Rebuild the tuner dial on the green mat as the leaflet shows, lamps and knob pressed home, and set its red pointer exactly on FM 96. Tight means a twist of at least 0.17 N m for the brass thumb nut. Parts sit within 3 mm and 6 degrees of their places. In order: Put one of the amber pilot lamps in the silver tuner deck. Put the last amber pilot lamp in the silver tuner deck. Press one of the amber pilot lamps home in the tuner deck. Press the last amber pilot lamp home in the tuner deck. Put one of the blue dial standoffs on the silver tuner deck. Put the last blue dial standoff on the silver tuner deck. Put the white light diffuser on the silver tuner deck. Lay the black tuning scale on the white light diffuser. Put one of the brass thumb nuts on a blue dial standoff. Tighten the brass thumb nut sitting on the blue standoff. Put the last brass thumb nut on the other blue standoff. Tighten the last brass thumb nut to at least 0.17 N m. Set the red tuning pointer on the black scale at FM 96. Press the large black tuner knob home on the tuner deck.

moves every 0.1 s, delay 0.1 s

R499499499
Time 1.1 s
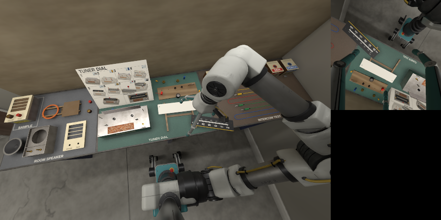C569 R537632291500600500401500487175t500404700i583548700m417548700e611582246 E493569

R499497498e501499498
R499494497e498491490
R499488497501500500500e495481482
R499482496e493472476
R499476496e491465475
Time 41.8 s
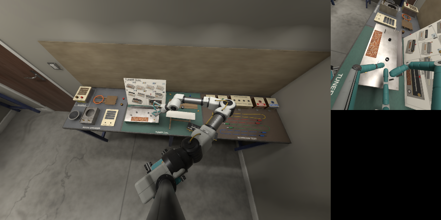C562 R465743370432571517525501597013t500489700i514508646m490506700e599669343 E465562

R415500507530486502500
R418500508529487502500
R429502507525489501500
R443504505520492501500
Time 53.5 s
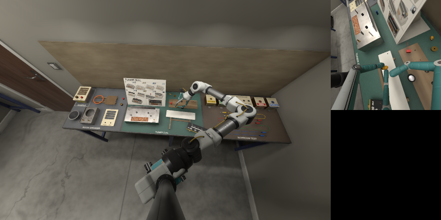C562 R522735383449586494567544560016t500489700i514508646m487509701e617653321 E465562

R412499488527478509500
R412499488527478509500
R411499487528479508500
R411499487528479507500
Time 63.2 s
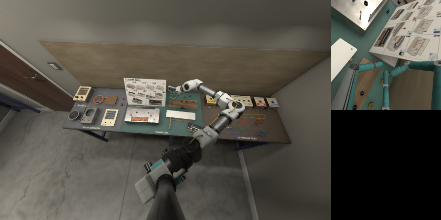C562 R518738419453584527508474596022t500483700i514508646m484509699e609661333 E465562

R513538564496506493500
R505542564497506493500
R500541555498505493500
R499536544499504494500
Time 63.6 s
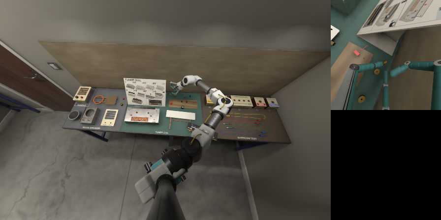C563 R522751439460588525512478597022t500483700i514508646m484509700e595668345 E465562

R499527528
R499518515
R500511506
R499506501
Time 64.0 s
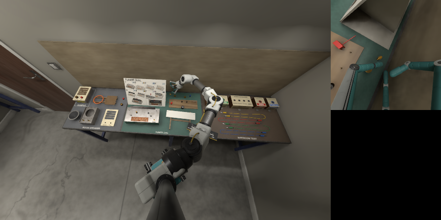C563 R522758446464590525513478597022t500483700i514508646m484509699e588672349 E465562

R499503499
hold
R500500498
hold
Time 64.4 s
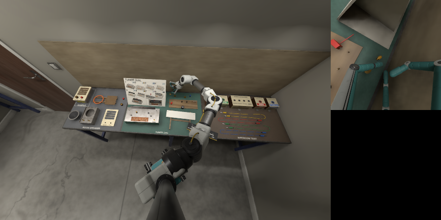C563 R522760447464590526514478597022t500483700i514508646m484509699e587673350 E465562

hold
hold
hold
hold
R499497498
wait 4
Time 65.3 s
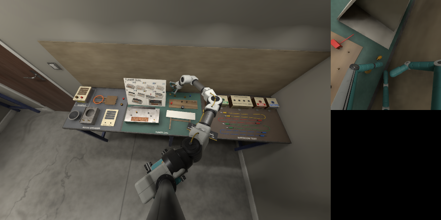C563 R522760447464590526514478597022t500483700i514508646m484509699e587673350 E465562

R496502496
R491507494
R485513491499499499500
R481518490
R482519491
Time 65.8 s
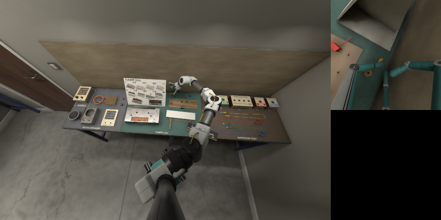C563 R518764445464590525513478597022t500483700i514508646m484509699e586674351 E465562

R486519492500499500500
R492514494
R496510496
hold
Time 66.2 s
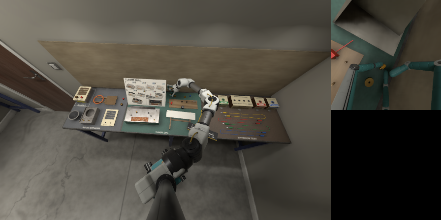C563 R515769444464590524512479597022t500483700i514508646m484509699e584676351 E465562

hold
hold
Rt500499500
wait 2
Rt500502501m502499501
hold
Rm502499500
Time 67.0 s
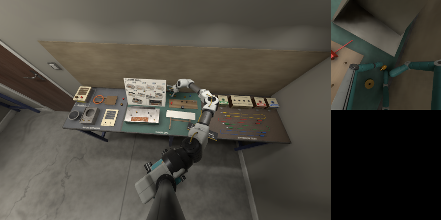C563 R515770444464590524512479597021t500483700i514508646m485508700e584677351 E465562

Rt500503500m504498499
Rt500505499
Rt500506498m503498500
Rt500504499m502499500
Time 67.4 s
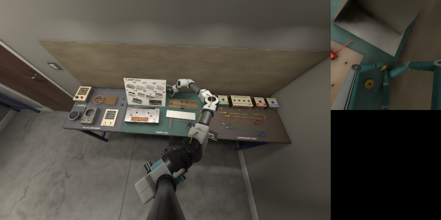C563 R515770444464590524512479597016t500487700i514508646m489507700e584677351 E465562

R499498498t500504499m503498500
Rm503496499
Rm504495499
Rm503494498
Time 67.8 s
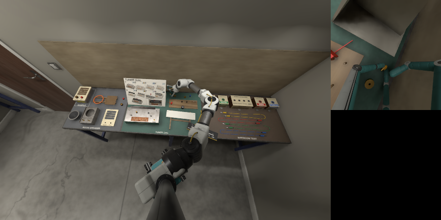C563 R515770444464590524512479597014t500490700i514508646m489507700e584677351 E465562

hold
Rt500502499
hold
hold
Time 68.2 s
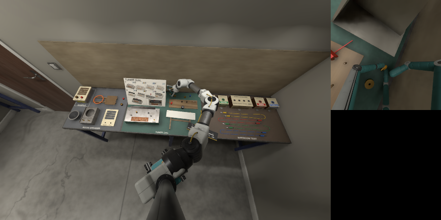C563 R515770444464590524512479597014t500489700i514508646m489506700e584677351 E465562

R500494498
R500490498
R500487498
R499487498
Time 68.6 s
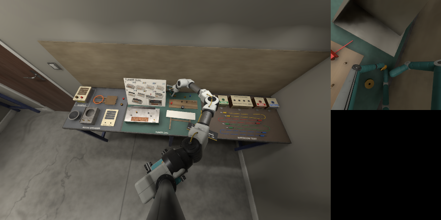C563 R515769443464590524512479597014t500489700i514508646m489506700e584676351 E465562

R499490498
hold
hold
hold
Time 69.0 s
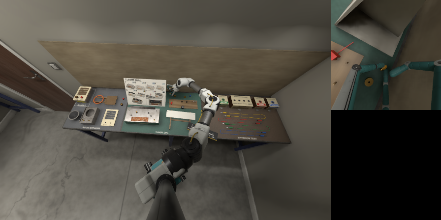C563 R515766443464590524512479597014t500489700i514508646m489506700e585675351 E465562

hold
R500494499
R500490499
R500481498
R500474498
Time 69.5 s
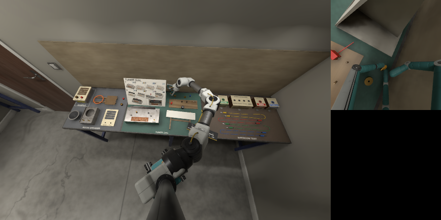C563 R515764444464590524512479597014t500489700i514508646m489506700e585674351 E465562

R500467496499503499500
R501463494497507499500
R502459488493517498500
R505457482489528497500
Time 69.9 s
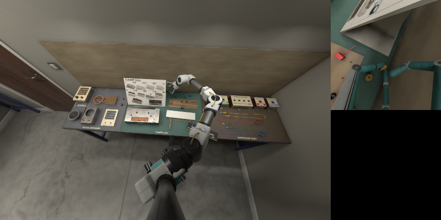C563 R515754442467591524519481596014t500489700i514508646m489506700e588670350 E465562

R508458474486541495500e506478498
R510462467485551494500e504479499
R513471461486557493500e504480499
R516480457488561492500e504486498
